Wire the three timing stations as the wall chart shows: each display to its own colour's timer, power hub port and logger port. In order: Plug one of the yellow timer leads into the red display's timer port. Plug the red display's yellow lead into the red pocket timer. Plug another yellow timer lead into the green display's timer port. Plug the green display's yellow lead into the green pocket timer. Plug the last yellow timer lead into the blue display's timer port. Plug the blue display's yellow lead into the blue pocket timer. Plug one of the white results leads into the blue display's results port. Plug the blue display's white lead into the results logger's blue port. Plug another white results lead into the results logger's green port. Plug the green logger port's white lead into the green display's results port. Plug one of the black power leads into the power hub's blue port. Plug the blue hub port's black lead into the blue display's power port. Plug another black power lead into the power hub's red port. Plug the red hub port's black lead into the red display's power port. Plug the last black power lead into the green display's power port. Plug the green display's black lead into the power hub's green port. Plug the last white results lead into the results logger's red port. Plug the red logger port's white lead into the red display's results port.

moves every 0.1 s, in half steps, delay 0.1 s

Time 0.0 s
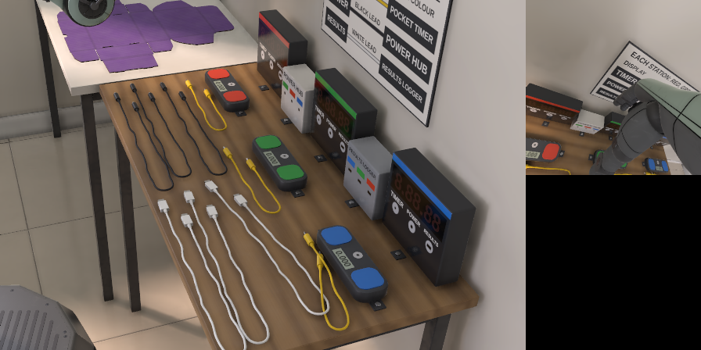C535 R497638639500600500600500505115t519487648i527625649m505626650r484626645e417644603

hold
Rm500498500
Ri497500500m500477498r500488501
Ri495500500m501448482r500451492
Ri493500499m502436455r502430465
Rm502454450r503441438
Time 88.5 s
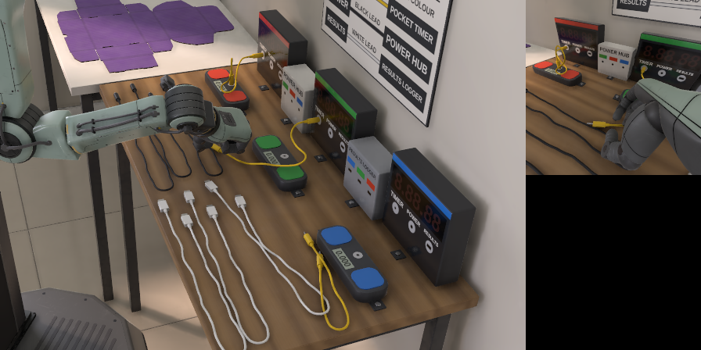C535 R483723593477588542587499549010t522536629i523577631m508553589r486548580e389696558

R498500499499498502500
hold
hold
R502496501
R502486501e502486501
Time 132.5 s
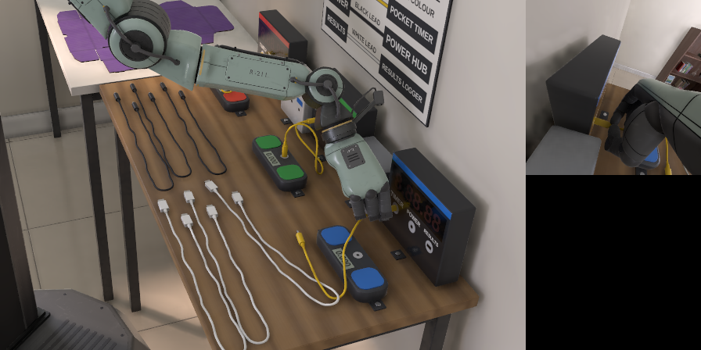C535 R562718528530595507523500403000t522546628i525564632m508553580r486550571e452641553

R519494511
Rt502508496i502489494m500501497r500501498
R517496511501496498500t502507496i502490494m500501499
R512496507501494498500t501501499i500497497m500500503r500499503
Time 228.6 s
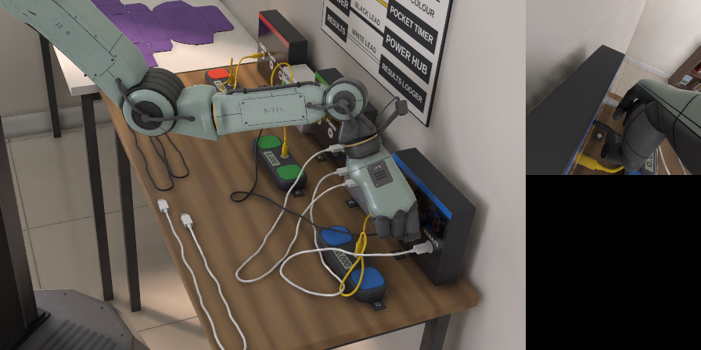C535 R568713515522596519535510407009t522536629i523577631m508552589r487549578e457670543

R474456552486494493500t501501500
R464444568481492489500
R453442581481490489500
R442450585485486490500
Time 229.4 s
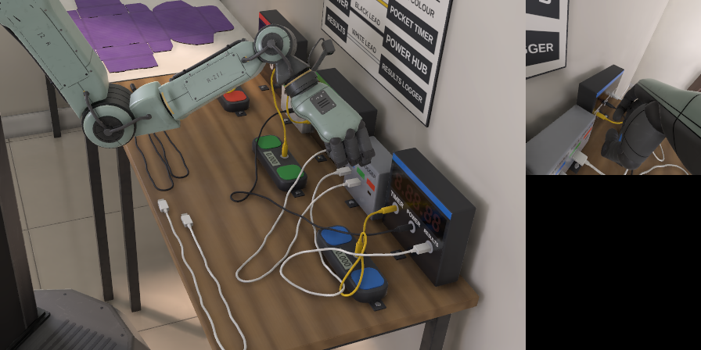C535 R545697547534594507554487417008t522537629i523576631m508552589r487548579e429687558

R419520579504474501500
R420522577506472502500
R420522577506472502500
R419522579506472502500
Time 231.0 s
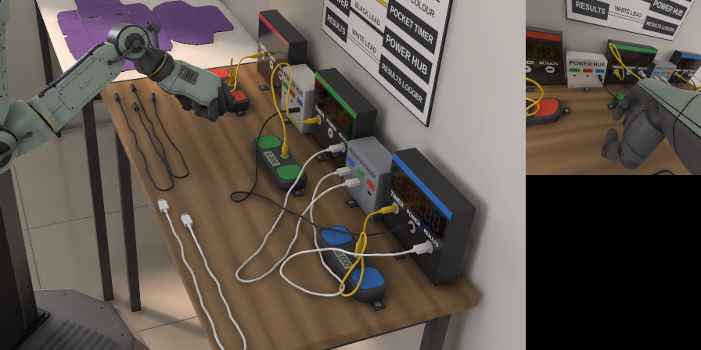C535 R473715617512592537598495481008t522537629i523576631m508552589r487548579e377694542

R419522579505472504500
R421522579506472507500
R419522579504472506500
R421520579505472504500
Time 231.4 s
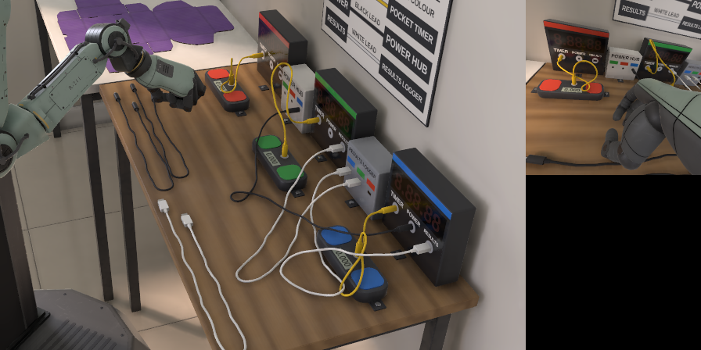C535 R455719634502591541600497501008t522537629i523576631m508552589r487548579e379694538

R424520576505472504500
R429520570504476506500
R445514554502482505500
R463510537501486503500
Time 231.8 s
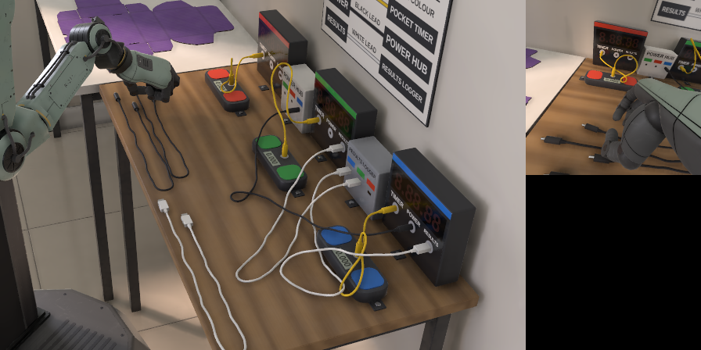C535 R439723650492591542598499519008t523537629i523576631m508552589r487548579e383695539

R480506518501492503500
hold
hold
hold
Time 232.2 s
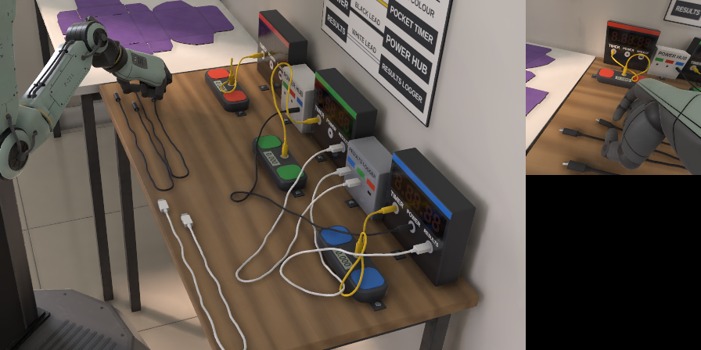C535 R437724652491590542598500521008t523537629i523576631m508552589r487548579e384695539

R502504505502510501500t500497500i500502500
R505510508502522501500i500503500
R510518514500536500500
R512524519500548500500
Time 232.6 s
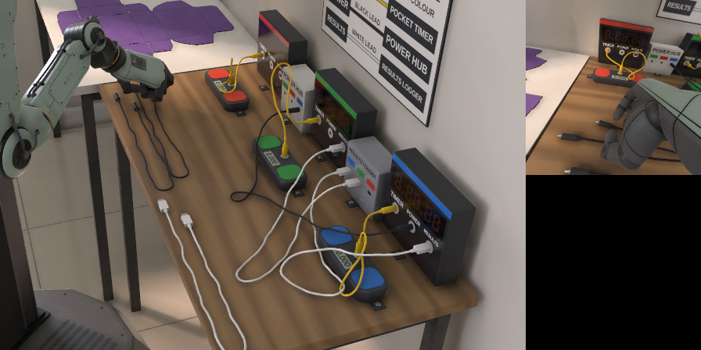C535 R439726653497590544600501505012t522534629i523579631m508552589r487548579e386695543

R512526519500548500500
R511526517500540500500
R507528509498526499500
R503528503t500502500i500498500
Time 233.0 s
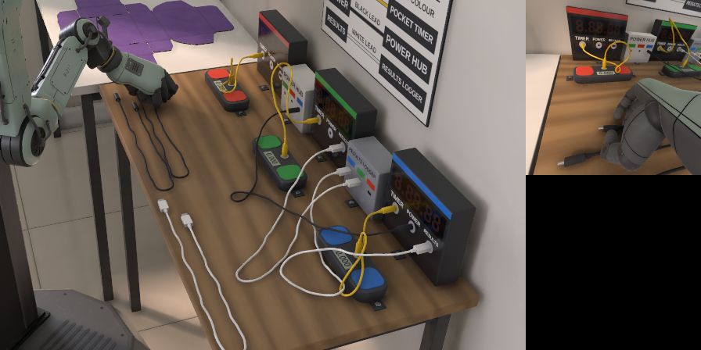C535 R442733657511590542597500475012t522534629i523579631m508552589r487548579e389696553

R500518500500502500500t500505500i500495500
hold
Ri500495500
Ri501495500
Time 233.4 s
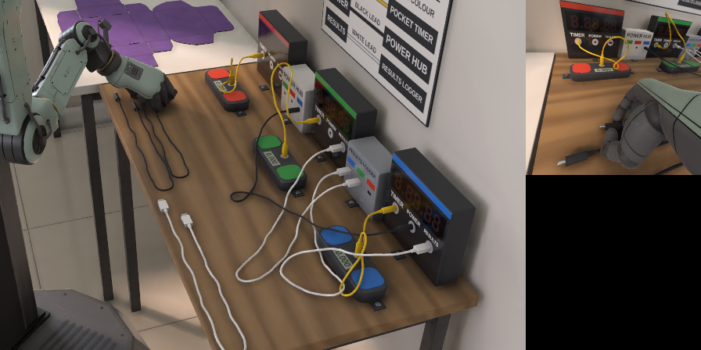C535 R442733657511590543597500474006t524538629i524574630m508552589r487548579e389696553

Ri501495500
Rt499502500i501495500
Rt498503500i500496500
Rt499500500i500501500
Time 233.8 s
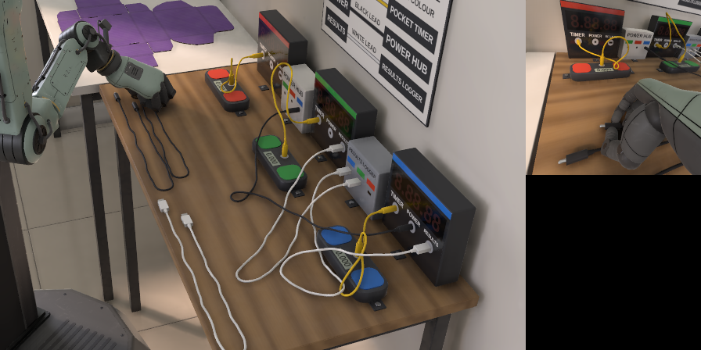C535 R442733657511590543597500474002t524539628i525569630m508552589r487548579e389696553

Rt499503499i500497499m500500499r500500499
Rt499507497i501493497m500500496r500500497
Rt500510497i502490496r500500496
R501504498t500509497m500500496
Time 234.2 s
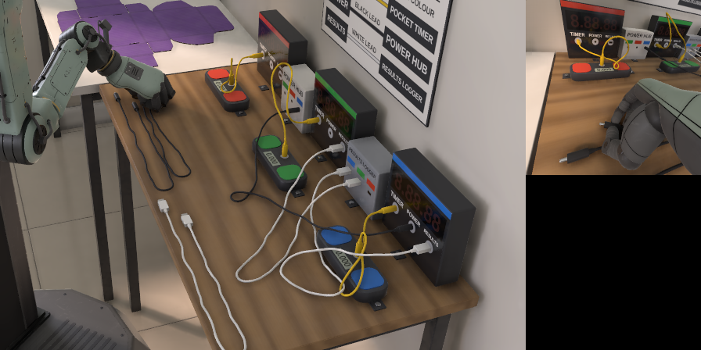C535 R442733657511590543597500474000t524541627i525566629m508552586r487548577e389696553

R501498498t500510497m500500496r500500496
R503490499i501491496m500500496
R502480501t500509497i501492497m500500496r500500497
R500476500t499505498i500494498m500500496r500501497
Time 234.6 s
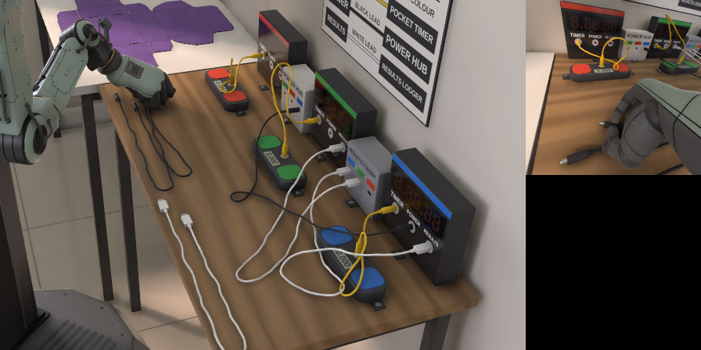C535 R442731657511590543597500474000t523542629i525566630m508552581r487548573e389696553

R498484499t499504498i500496498m500500496r500501497
Rr500501497
Rm500501498
Rr499501498
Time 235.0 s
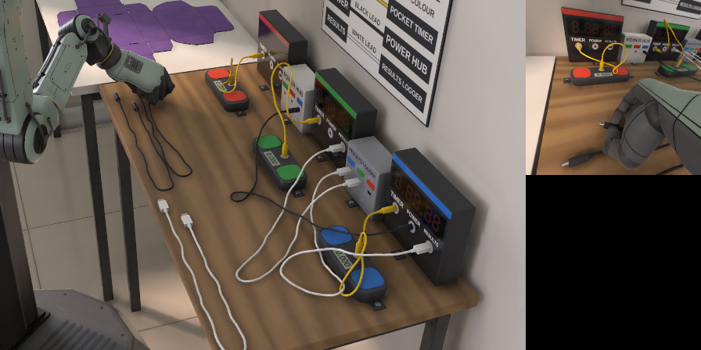C535 R442729657511590543597500474000t523541629i525566631m508553577r487549569e389696554

R500498500t500506497i501494497r499502499
R503482499t501511495i502491495m500500501
R508468496498504499500t501514493i502488493
R528466489496512499500m500501500
R550470480495520496500t501515492i503485491m500501499
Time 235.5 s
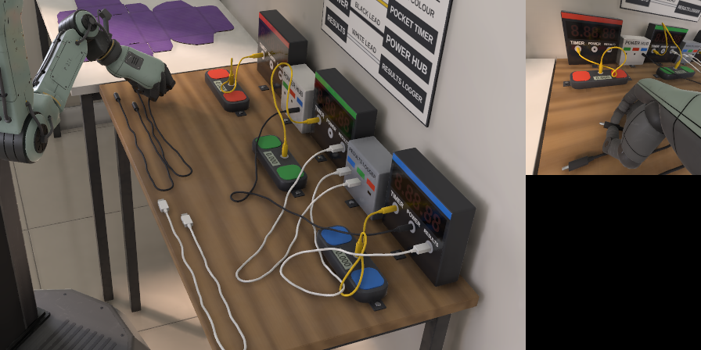C535 R443725656512590541596500472000t523542629i525566631m508553577r486551568e390696556

R570476473494530493500t501514493i503487492r500500499
R585482468492538493500t501517491i503484490
R592484464490542492500t502520489i504482488
R594482465490542492500t503522487i505479486
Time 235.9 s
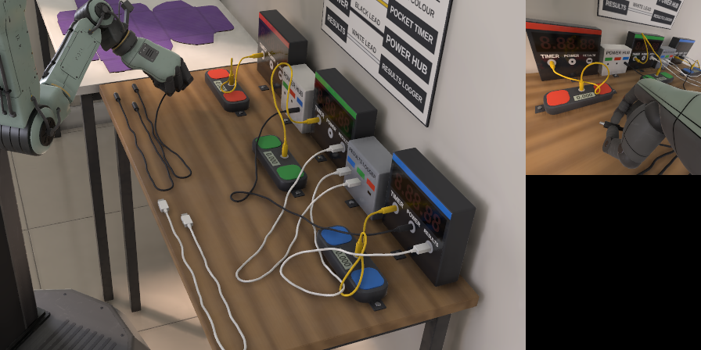C535 R461720649525591533586494450000t523542629i525566631m508554576r486551567e393695565

R596482466489542494500t503525485i505477483
R597482464487542495500t503527483i506475481
R596482466487542495500t503528482i506474481
R596482466489542496500
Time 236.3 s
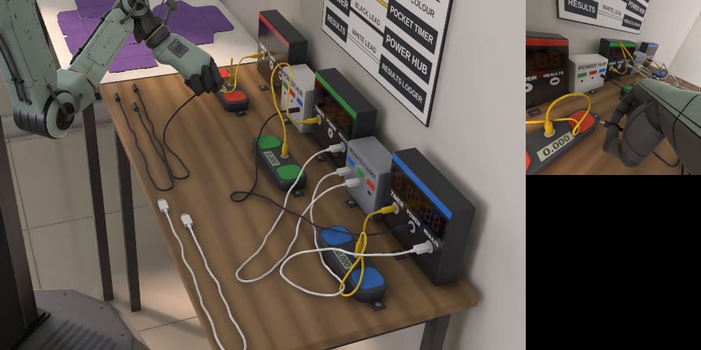C535 R482716640536592515566486426000t523543629i525565631m508554576r486551567e403691579

R598480466488544498500
R596484466486542497500
R587506473488534498500
R572530484492526499500
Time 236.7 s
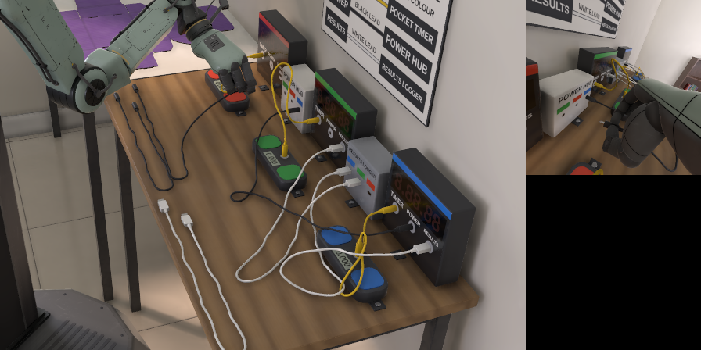C535 R504713632539592495540478411000t523543629i525565631m508554576r486551567e418683593

R547538494496516499500
R522536500
R506522502
hold
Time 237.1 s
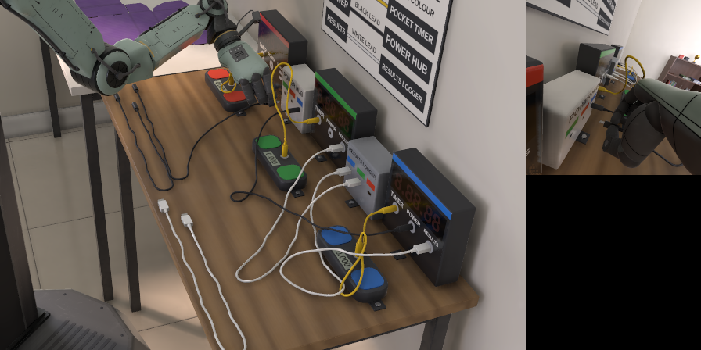C535 R513720630539591488531475408000t523543629i525565631m508554576r486551567e424680597

Rt503527482i506476481m500500499r500501500
Rt502523485i505479484m500501498r500501499
R502500501t502519489i504482488m500501497r500501498
R516498504499500502500t501515492i503486491r500501498
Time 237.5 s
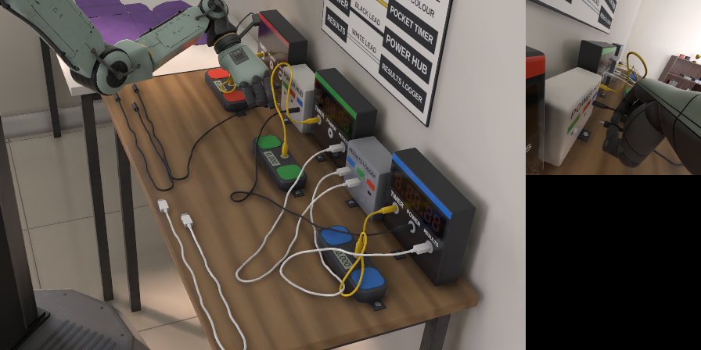C535 R513721631539591489531475408000t523543629i525565631m508555574r486552566e423680597

R529496509t501513492i503487491m500499500r500500499
R530498511r500500501
R526500510
R521498508
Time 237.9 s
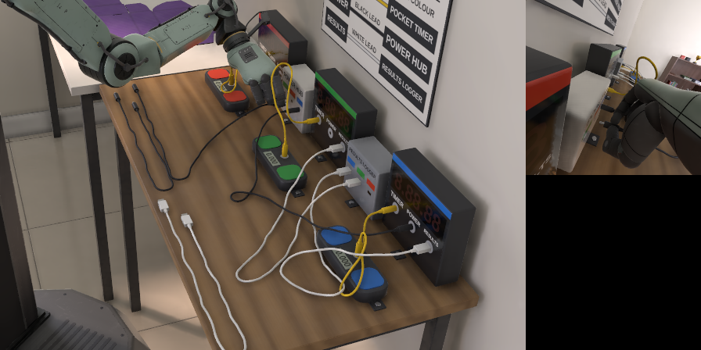C535 R519720633538592488531475408000t523542629i525565631m508554574r486552566e428675600

R515498506
R509498504i503487493m500500501
Rt501515492i503486491r500499501
Rt502518490i504483489m500500501
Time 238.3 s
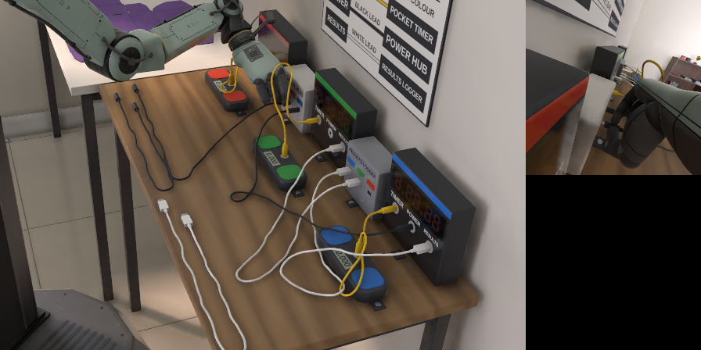C535 R521720633538592488531475408000t523542629i525565631m508554575r486552567e430674601

Rt502521488i504481487
R506500502t503525485i505477484
R509500504500502500500t504527483i506475481
R514498507500504500500t504528482i506474480
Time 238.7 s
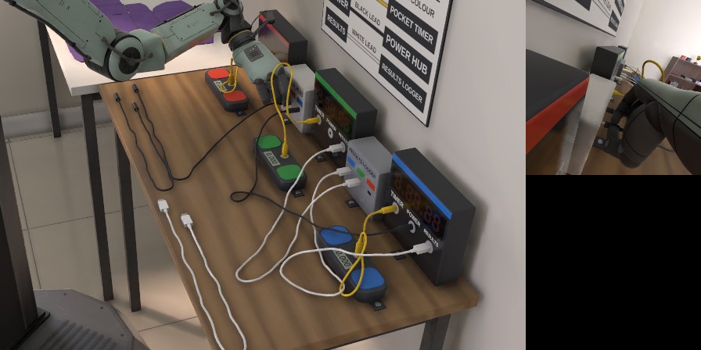C535 R521720634538592488530475408000t522542629i525565631m508554575r486552567e430674602

R520498510500504500500
R524500511501504498500
R524500511
R519500507
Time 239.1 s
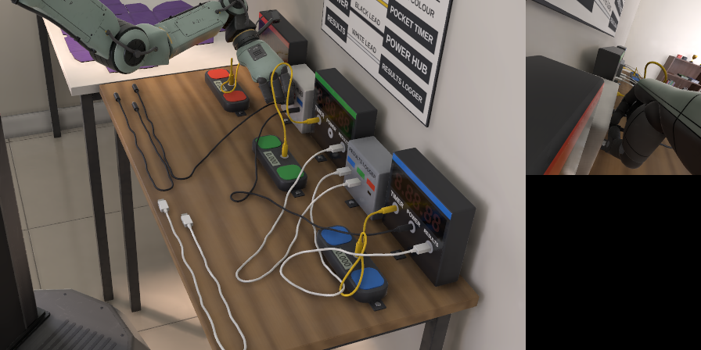C535 R523720635538591486528474407000t519543628i525566632m508554575r486552567e433670605

R517498506
Rt506521487i505479485
R511498504t502508497i502492496
R504498501500498500500t500499500i500499500
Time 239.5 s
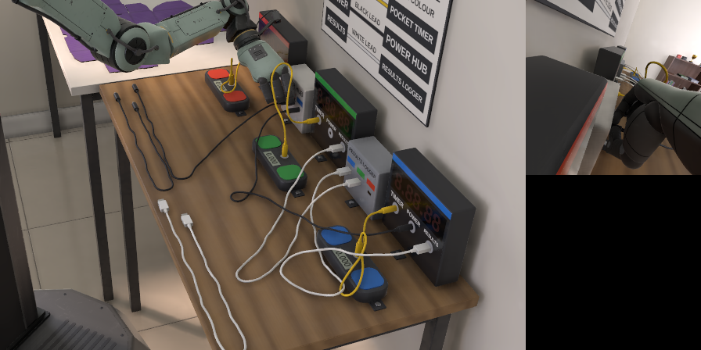C535 R523720635539591487528475407000t519543628i525566632m508554575r486552567e433671604

R492494499499496502500i500501500
R481492495499494502500t501499500
R471488491499496502500t501499500i500501500
R469486491t500497500i499503500
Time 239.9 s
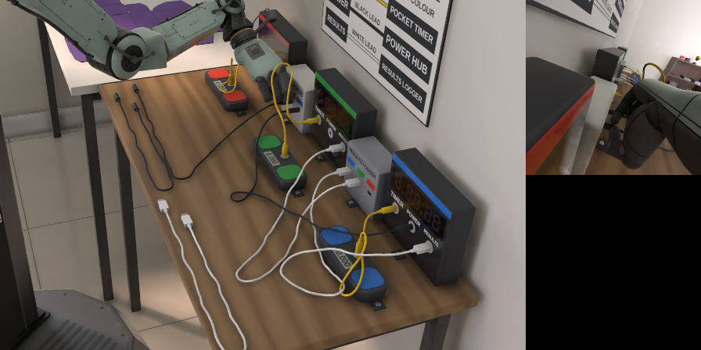C535 R520718634538592488531475408000t519542629i525567632m508554575r486552567e429675601

R482492496t501494500i499508499m500499504r500499503
R496498499500500500500t502491500i499510499m500498508r500499506
R500500500t502494500m500499510r500499506
Rt502498500i500504499m500499508r500499507
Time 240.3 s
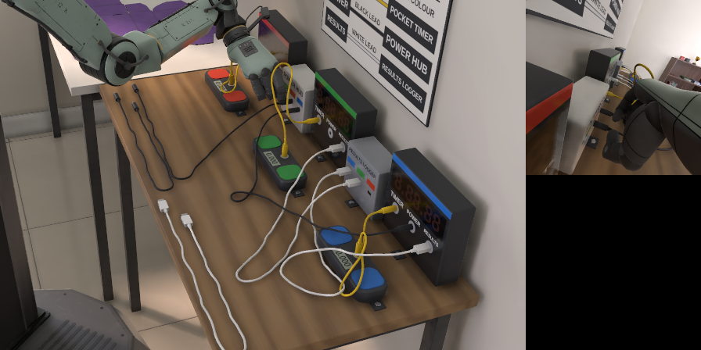C535 R517717633538592488531475408012t521534628i523577631m508552583r486550573e428676600

R496500500500498500500t501502500i500499499m500500507r501498507
R486498503502492501500t501501500i500497499
R474498507504484500500t501505498i501493498m500501500r500500501
R455496511506476500500t500501500i500500501m500501501r500500501
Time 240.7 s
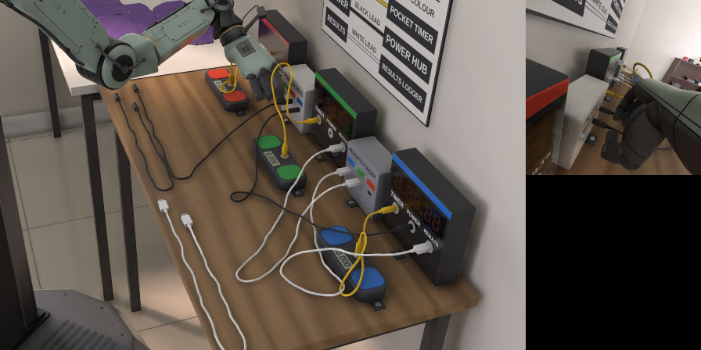C535 R514717634539592492537477410009t522535628i524574630m508552589r487548579e424679597

R439494514506468500500t500501501i500502501
R429492518508460501500
R424492521510456502500
R418490520512454502500
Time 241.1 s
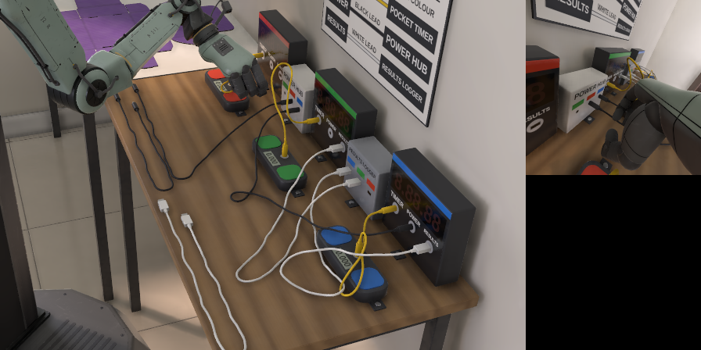C535 R499715639538592509562482424009t522536629i524576631m508553590r487548580e410689584

R410490524513448505500
R405494526511446506500
R402498527511446506500
R401504529511448506500
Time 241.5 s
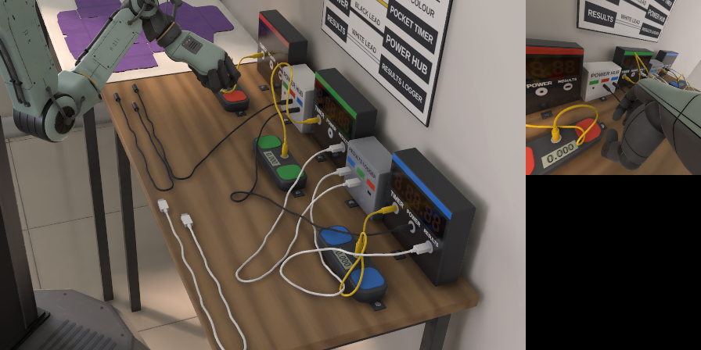C535 R478713645526592530588490453009t522536629i524576631m508553590r487548580e397695567

R403512530508450507500
R403518530506452507500
R403522532504454506500
R403524532504454506500
